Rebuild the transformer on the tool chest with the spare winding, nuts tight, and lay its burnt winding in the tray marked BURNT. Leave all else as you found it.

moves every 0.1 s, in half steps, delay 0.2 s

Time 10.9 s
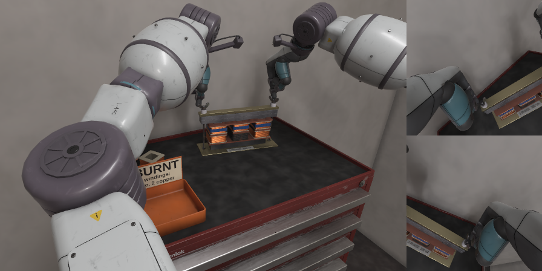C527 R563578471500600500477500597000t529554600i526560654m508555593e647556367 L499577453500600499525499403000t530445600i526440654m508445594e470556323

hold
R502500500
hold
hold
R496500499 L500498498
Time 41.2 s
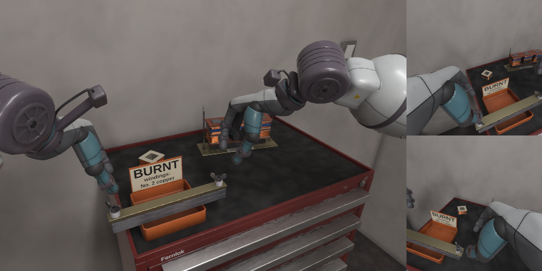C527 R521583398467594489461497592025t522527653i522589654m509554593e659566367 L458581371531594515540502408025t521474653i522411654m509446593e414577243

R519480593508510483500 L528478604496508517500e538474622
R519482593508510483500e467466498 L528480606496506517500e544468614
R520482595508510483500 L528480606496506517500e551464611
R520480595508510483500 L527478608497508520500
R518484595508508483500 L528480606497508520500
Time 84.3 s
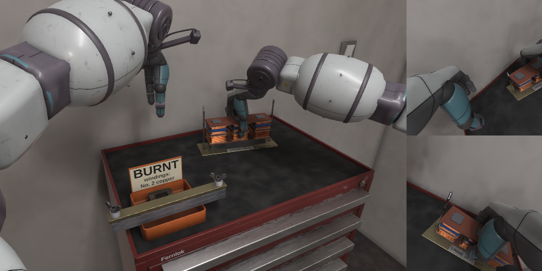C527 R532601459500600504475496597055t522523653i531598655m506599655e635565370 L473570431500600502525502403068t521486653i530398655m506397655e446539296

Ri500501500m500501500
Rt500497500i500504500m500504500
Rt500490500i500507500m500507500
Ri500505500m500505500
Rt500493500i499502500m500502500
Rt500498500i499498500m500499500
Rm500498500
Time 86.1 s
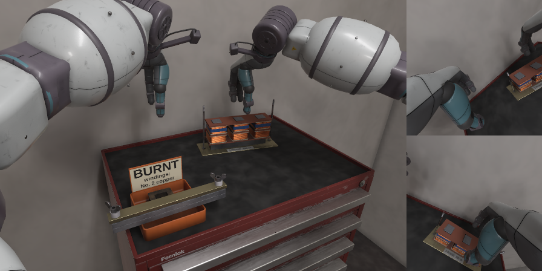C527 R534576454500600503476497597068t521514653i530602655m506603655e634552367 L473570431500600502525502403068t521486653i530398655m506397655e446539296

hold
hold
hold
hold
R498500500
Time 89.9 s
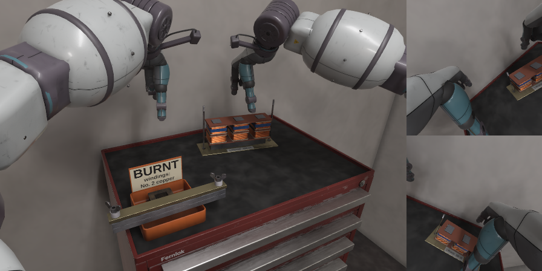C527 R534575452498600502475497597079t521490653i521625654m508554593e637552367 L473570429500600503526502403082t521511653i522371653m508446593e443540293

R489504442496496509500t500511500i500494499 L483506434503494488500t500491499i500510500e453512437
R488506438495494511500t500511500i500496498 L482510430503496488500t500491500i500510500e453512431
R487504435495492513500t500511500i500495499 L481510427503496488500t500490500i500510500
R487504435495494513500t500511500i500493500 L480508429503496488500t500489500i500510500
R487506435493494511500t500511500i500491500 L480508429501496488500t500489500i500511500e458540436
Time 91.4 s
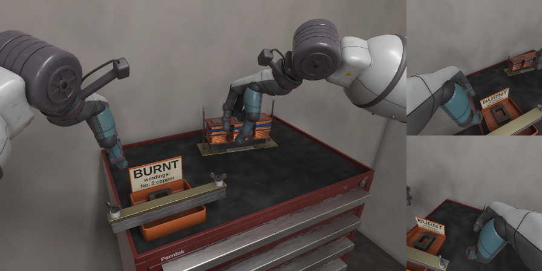C527 R522578401468594490461497592027t521525654i522590655m509554593e659565367 L459576373529594516540503408027t521475653i522410655m509446593e414564234

R488506446493494511500m500500502 L483510434502496490500t500499500i500501500m500500501
R492516463496496507500 L485516451502496492500t500493499i501507499m500500499
R496528483497498503500m500500501 L491524469501498494500t499500500i500499500m500500501
R499536496 L497534487
R500540502 L500542498t500504501i499495501m500500501
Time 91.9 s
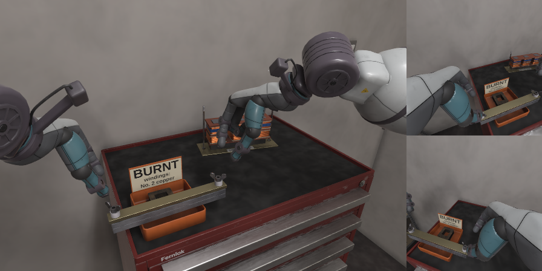C527 R519580386461591485458497590023t521528653i522588655m509554593e661570367 L455580357536591521544503410018t522470652i523416654m509446592e413572217

R500538502 L500542502
R500530500 L500534502
R500518498 L500520500
hold
hold
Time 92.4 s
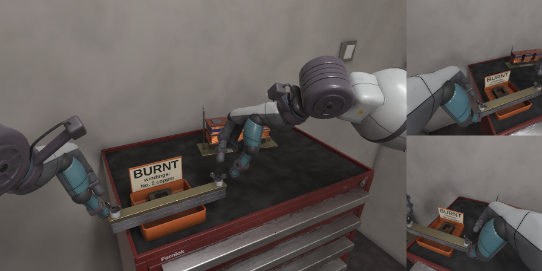C527 R519590386460590484457498590023t521528654i522588655m508554593e662575367 L455590356537591520543502410024t521473653i522412655m509446593e413574214

hold
hold
hold
L498500500
hold
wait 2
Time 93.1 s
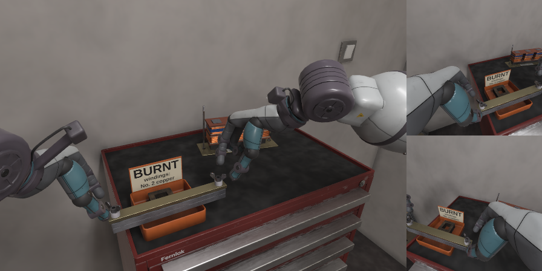C527 R519590386460590484457498590023t521528654i522588655m508554593e662575367 L454590356537591520543502410024t521473653i522412655m509446593e413574214

R500516500e504502499 L500518500
R498532501 L502534500
R496540501 L504538501
R494536499 L505534503
R493530496 L509530504
R491528496 L511526505
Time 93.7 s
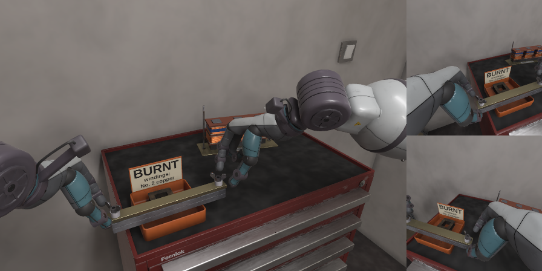C527 R518597386460590484457498590023t521528654i522588655m508554593e663578367 L455597356537591520543502410024t522473653i522412655m509446593e413576213

R489526495 L511524505
R489526495 L509526504
R489526495 L509526506
R491524496e498508501 L509522506e500494502
R495514497 L507514504
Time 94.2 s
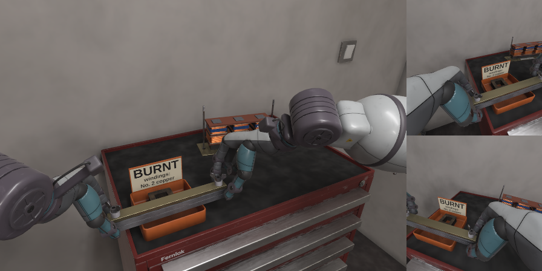C527 R515605385460590484457498590023t521528654i522588655m508554593e661582368 L458604358537591520544502410024t521473653i522412655m509446593e413577214

hold
R500498500
hold
hold
hold
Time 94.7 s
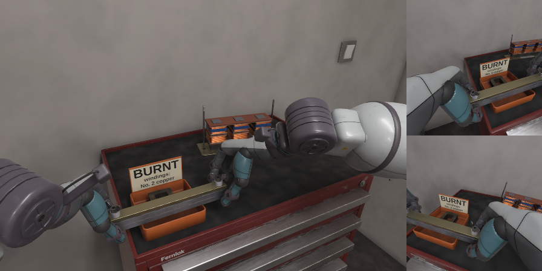C527 R514606385460590484457498590023t521528654i522588655m508554593e660582368 L459606358537591520544502410024t522473653i522412655m509446593e413576214

hold
R501500502
hold
R500502500
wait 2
Rt500505500i500497500 Lt500495500i501504500
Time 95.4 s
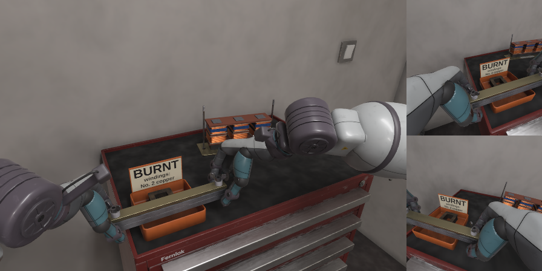C527 R514607385460590484457498590023t521528654i522588655m508554593e660582368 L459606358537591520544502410024t522473653i522412655m509446593e413576214

Rt500506500i500495500 Lt500494500i501505500
Rt500506500 Lt500494500i501505500
Rt500505500i501495500 Lt500495500i500505500
Rt500505500i501495500 Lt500496500i500505500
Rt500500499i501495500 Lt499496500i500505500
Ri500495500 Lt499500500i500501500
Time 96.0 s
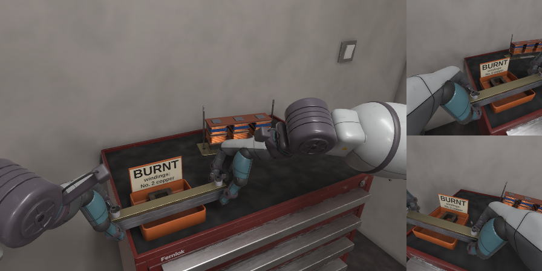C527 R514607385460590484457498590013t522535654i523582655m508554593e660582368 L459606358537591520544502410013t522465653i523418655m509446593e413576214

Rt500504499i500498499 Lt500497499i501504499m500500499
Rt500509499i500496499m500500497 Lt501493498i501508498m500500496
R500500500t501512498i501493498m500499496 Lt501491497i501510497
Ri501492498 Lt501492498m500500496
Rt501510498i501491498m500500496 Lt501491498m500500496
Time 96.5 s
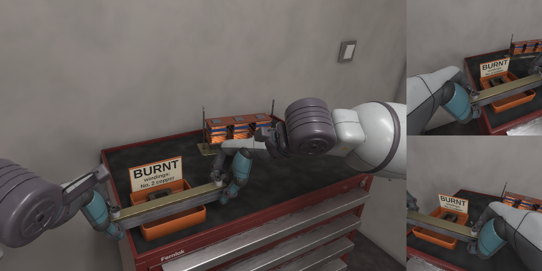C527 R514606385460590484457498590011t521536653i523580655m508554591e660582368 L459606358537591520544502410011t522464653i523420655m509446590e413576214

Rm500500496 Lm500500496
Rm500500496 Lm500500496
Rm500500496 Lm500500496
Rt501517495i502485495m500500496 Lt501485496i502516496m500500496
Rt503526492i504477492m500500496 Lt502476493i504524492m500500497
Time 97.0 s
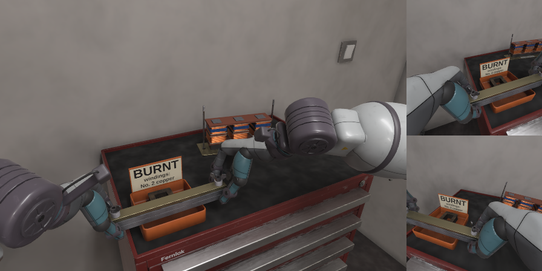C527 R514606385460590484457498590010t521536653i523580655m508554585e660582368 L459606358537591520544502410011t522464653i523420655m509445584e413576214

Rt503527491i504476491m500501497 Lt502475492i504525491m500499497
Ri504476492m500501497
R500492500 L500494500m500499498
R500480500m500501498 L500482500
R500468500 L500468500
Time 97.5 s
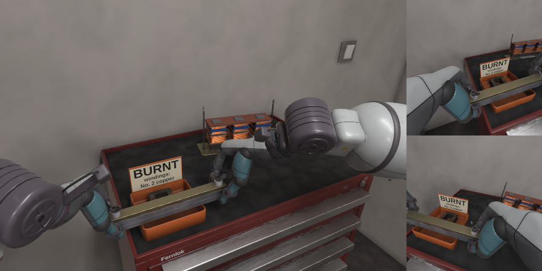C527 R514606385461590484457498590009t521537653i523579655m508555580e660582368 L459606358537591520544502410010t521463653i523421654m509444579e413576214

R500456498502498500500 L500454498
R503446497 L499446494
R505446497 L499448496
R504450499 L500450500
R505452503 L501452502500500500500
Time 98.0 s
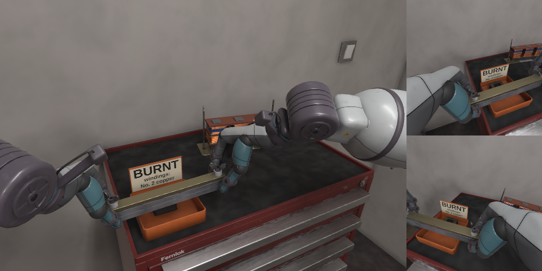C527 R514595385461591484457497590010t521537653i523579655m508556579e659577368 L459595358537591520544502410010t521463653i523421654m509444579e413574216

R508448508 L504448509t504475492
R511446513500502500500 L509446514
R519446525 L514446526500502500500
R526450537500502500500 L519450542500504500500e503470554
R533460551500504500500 L527460558500504500500e506464567
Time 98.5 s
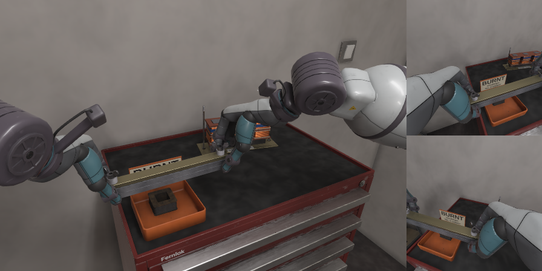C527 R517583390461591484458497591010t521537653i523579655m508556579e659571368 L461583363538591520543502410010t521463653i523421654m509444579e413570223

R538470563500504500500 L532470570502504500500e510464577
R543476568500504500500 L535476576502506500500e512470579
R545478569502506500500 L537480577e516470580
R543480568502506500500 L537482577502504500500e519470581
R543480568500506502500 L536480579502506500500
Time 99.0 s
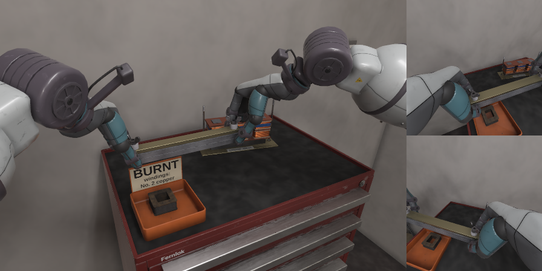C527 R526578406461591486462498592010t521538653i523579655m508556579e664569367 L469578382538591518539502408010t521463653i523421654m509444579e416561244

R545480569 L536480579
R545480569502504500500 L536482579502504500500
R543480568502506500500 L536482579502506500500e533476578
R543480568502506500500 L536480579
R543480568502506500500 L536478579502504500500
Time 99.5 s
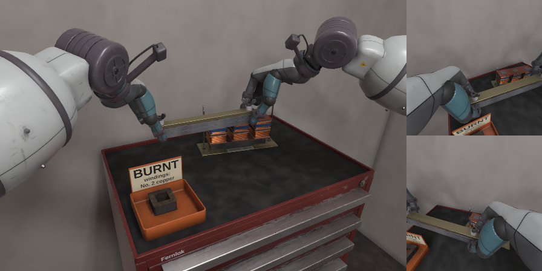C527 R537574425459591487466498594010t521538653i523579655m508556579e667569366 L479574404539591516534501406010t521463653i523421654m509444579e423555266

R543478568502506500500 L537480577502504500500
R543478568502506500500 L536480579502504500500e546486575
R544480566 L534480578502504500500e550484574
R544480566502504500500 L534478578504504501500e552488572
R541478568502506500500 L536478579504504501500e557488571
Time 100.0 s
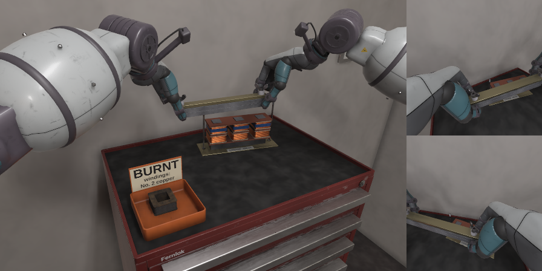C527 R549571445459591489470498595010t521538653i523579655m508556579e666568366 L490571427540591514530501405010t521463653i523421654m509444579e436550288

R542478566502506500500 L534478578502504500500e561494570
R542480564502506500500 L535480576502504500500e565494569
R538492557500506500500 L531492567502504500500e560500560
R528508544 L525506551e544508546
R518520527502502499500 L513520530502502500500e524512527
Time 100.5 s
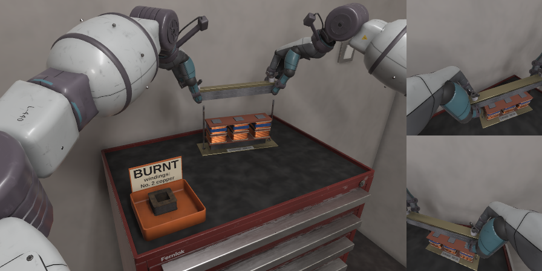C527 R560569465458590491475498597010t521538653i523579655m508556579e662566367 L500568449541591512525501403010t521463653i523421654m509444579e453549308

R508522508 L503524511e504514507
R501512496 L498512500e496510499
R501500494 L498500493e495506497
Le497502497
hold
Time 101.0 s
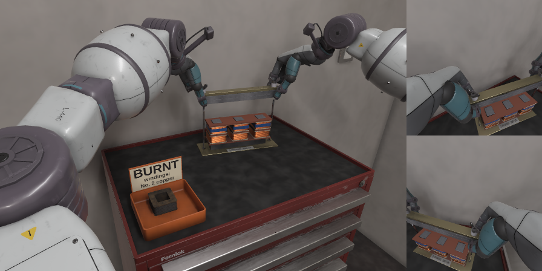C527 R561574467459591492476498597010t521538653i523579655m508556579e662568367 L502574453540591512524502403010t521463653i523421654m509444579e456552312

hold
Lt505475492i504524492
hold
hold
hold
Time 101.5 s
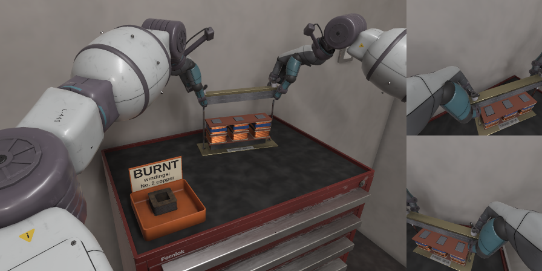C527 R562574468459591492476498597010t521538653i523579655m508556579e662568367 L502574453540591512524502403010t522463653i523421655m509444579e455552311

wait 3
R504494493 L501494494
R507496489500502500500 L504496493
R507498489 L504498493502502500500
R506500493 L501498494
R503502495 L501500496
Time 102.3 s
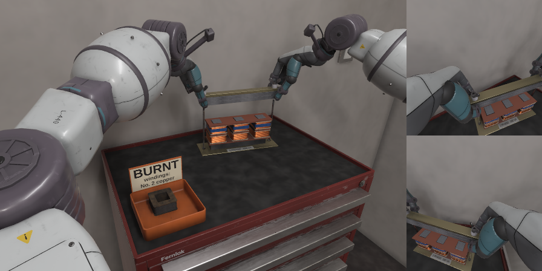C527 R562575466459591492477498597010t521538653i523579655m508556579e664569367 L502575452540591512524503403010t522463653i523422655m509444579e455553311

R503504497 L501502496
R503504497 L499502496
R503502497 L499500496
R503498497
hold
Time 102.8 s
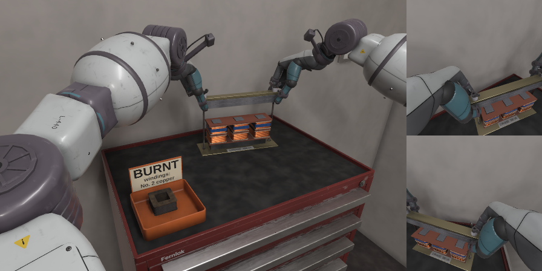C527 R562578466459591492477498597010t521538653i523579655m508556579e665570366 L502578452540591512523503403010t522463653i523421655m509444579e454554311

hold
hold
R503494495 L501494494
R506496491 L504498493
R506500491 L504502493e498498500
R504502493t504524492 L501502494e497498495
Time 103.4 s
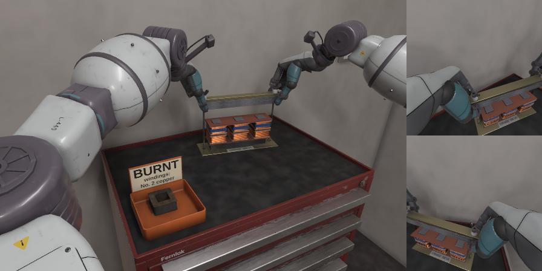C527 R563579466459591492477498597009t521539653i523580655m508556579e665571366 L502578452540591512523503403010t522463653i523421655m509444579e454554311

R503504495 L501500494e498502500
R503502495 L501500494e498502500
Ri505474490
hold
hold
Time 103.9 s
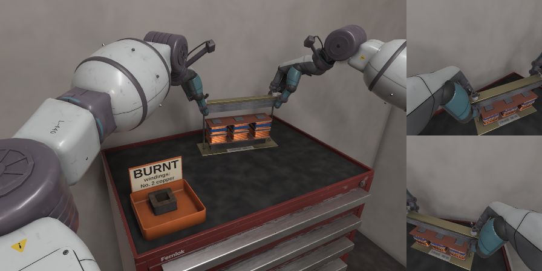C527 R563581466459591493477498597009t522539653i523580655m508556579e666573366 L503581452540591512524503403010t522463653i523421655m509444579e453555310

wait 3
L501490494
L504488491
L504486491
hold
hold
R502492492 L504490493
R502496492 L501494494
R502500492 L501498494
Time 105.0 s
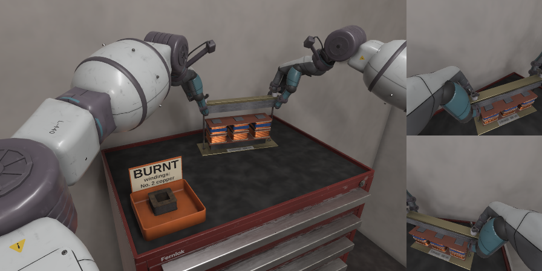C527 R563582466459591492477498597009t522539653i525580655m508556579e666572366 L503581452540591512524503403009t522462653i523420655m509444579e453555310

R502504492 L501502494
R502504492 L501502494
R502504492 L501502494
R502504492 L501502494
R501504494 L501502494
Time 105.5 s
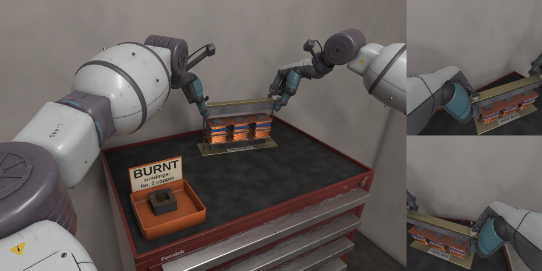C527 R563584466459591493477498597009t522539653i525581655m508556579e667574366 L503583452540591512524503403010t522462653i523420655m509444579e452556310

R501504494 L501504494
R502502492 L501504494
R502502492 L501504494
R501502494e507502496 L501502494
R501502494t503522493e507500496 L501500494
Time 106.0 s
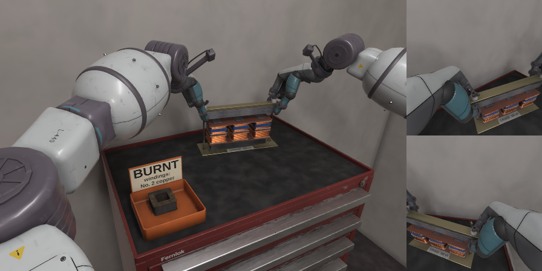C527 R563587466459591492477498597009t522539653i525581655m508556579e667575366 L503586452540591512524503403010t522462653i523420655m509444579e452558310

R502502492e504502499 L501500494
R501502494e505506497 L501502494e498500501
R501490496 L501490496e500498498
R501482494 L501482494
hold
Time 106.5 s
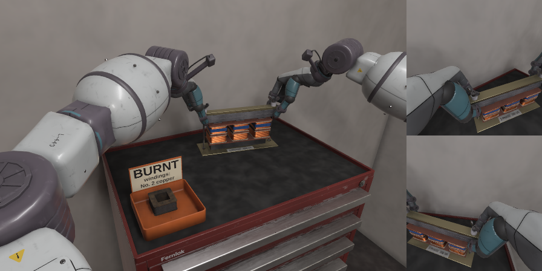C527 R563589466459591492477498597009t522538653i525580655m508556579e668576366 L503588452540591512524503403010t522462653i523421655m509444579e452558310

hold
hold
hold
hold
R501490494 L501490494
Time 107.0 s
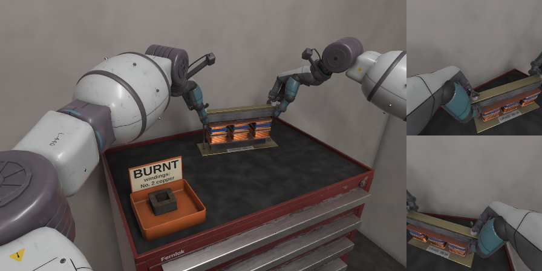C527 R563589466459591492477498597009t522538653i525580655m508556579e668576366 L503588452540591512524503403010t522462653i523421655m509444579e452558310

R499494494 L499494496
R499498496t504524492 L499498496
R499502496 L501502496
R501506496 L501504496
R501504496 L501502496
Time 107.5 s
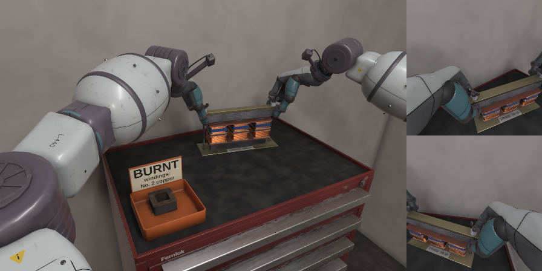C527 R563590466459591492477498597009t522538653i525580655m508556579e668577366 L503589452540591513524503403010t522462653i523421655m509444579e452559310

R501492496 L501492496
hold
hold
hold
hold
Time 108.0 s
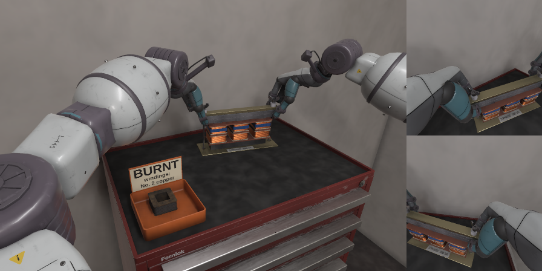C527 R563590466459591492477498597009t522539653i525580655m508556579e668577366 L502589452540591512524503403010t522462653i523420655m509444579e451559310

hold
R501496496 L501494496
R501498496 L501496496
R501500496 L501498496
R501502496 L501500496
hold
hold
R500494498 L500494498
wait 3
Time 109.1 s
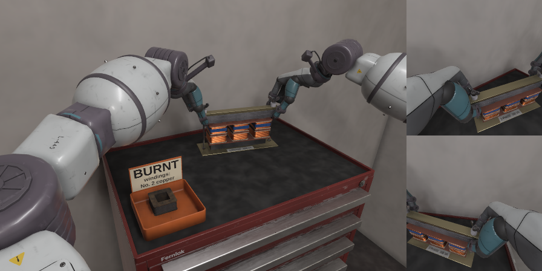C527 R563590466459591492477498597009t522538653i525580655m508556579e668577366 L502589452540591512524503403010t522462653i523421655m509444579e452560310

R500492498 L500492498
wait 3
Lt503476492i505526491
Rt505523493i503474491
hold
hold
R501498496t504520494i503479493 L501496496t502481494i502521493
Rt501508498i501492498 Lt500493498i500508498
Rt500500499i500501500 Lt500501500i500499500
Rt500499500
Ri500501500 L500498498
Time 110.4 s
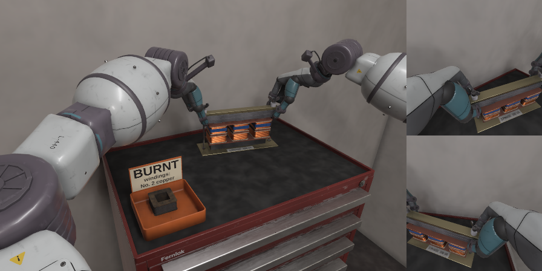C527 R563590466459591492477498597011t522537653i524581655m508556579e668577366 L502589452540591513524503403011t522464653i524419655m509444579e452560310

Rt500499500 Lt500501500i501500500
Rt500497500i500501499 Lt500503500i500498500
Rt500492500i500505499m500499503 Lt500507500i499495499m500501503
Rt500491500i499509499m500499508 Lt500509500i498491499m500500507
Ri498508500m500498509 Li498494499m500500507
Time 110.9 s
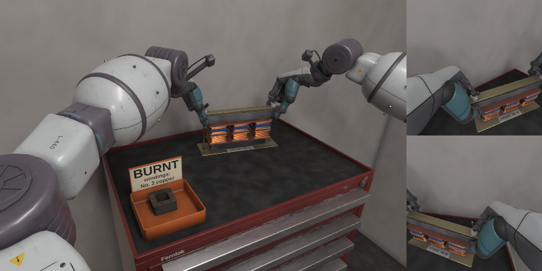C527 R563590466459591492477498597018t522532653i523586654m508555580e668577366 L503589452540591513524503403018t522468653i524415655m509445581e452560310

Ri499503501m500499509 Lt499503500m500500508
Rt499499500i499499501m500500507 Li499500500m500500506
R500498500i500497500 L500498500m500501506
R506488501i500498500 L495488497
R514474501 L487474495
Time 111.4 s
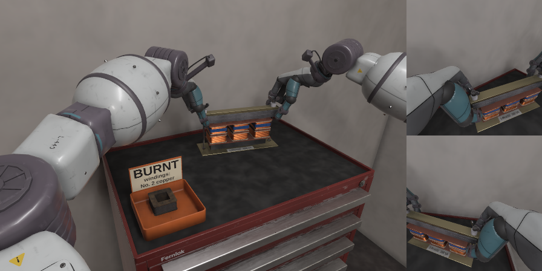C527 R563590466459591492477498597025t521527653i522590655m509554592e668577366 L503589452540591512524503403025t521473653i522410655m509445591e452560310

R518460502 L483460494i500501500
R518450502501500502500 L483450494498500500500
R514438501 L487438495e509470498
R508432500500500498500 L494430499500500502500e515462499
R496438493501500486500 L507440498497498512500
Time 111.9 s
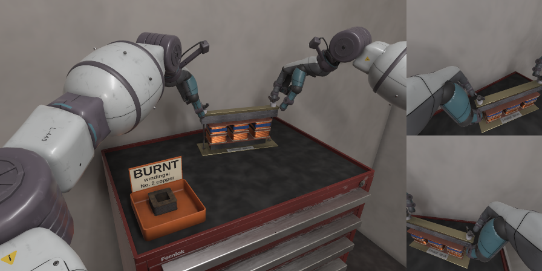C527 R567579467458590493477497597025t521527653i522590655m509554592e668572366 L499578450541591512524502403024t521473653i522411655m509446593e452555309

R487458485504500476500 L514460491492498523500
R484478482508500469500 L521478491491500531500
R486492482506500466500 L521492491490500533500
R484498482506500466500 L523498491490498533500
R486498482506502468500 L518498492491498531500
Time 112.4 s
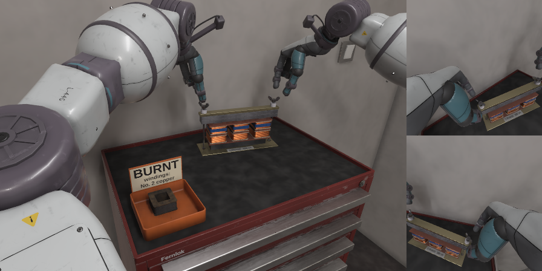C527 R565569463481598497476499597025t521527653i522590655m509554592e660560366 L502568447519598505524501403024t521473653i522411655m509446593e460544312

R486498482505500472500 L516500492491500527500e536466513
R491498487505500479500 L514498493493500521500
R493500494503500488500 L507498496497500512500
R498502500 L502500499499500504500
hold
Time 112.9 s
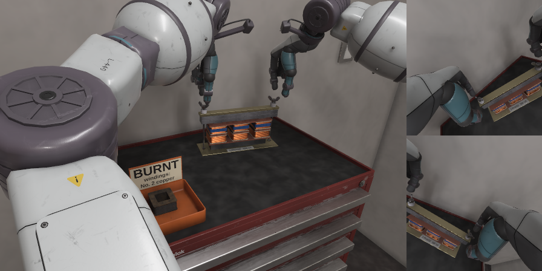C527 R563569459499600501477499597025t521527653i522590655m509554592e653553366 L505568445501600500524500403024t521473653i522411655m509446593e468537315

hold
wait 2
L500500502
R500498498 L499504504
L499504504
hold
